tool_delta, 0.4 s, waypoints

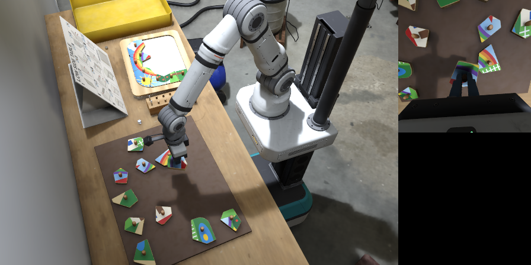R -91 1099 702, 0 100 -1, -38 1 93, 11. Base. Camera 2078, -1 80 60, 100 1 0

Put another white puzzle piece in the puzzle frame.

R477646482499500510489 B500500500
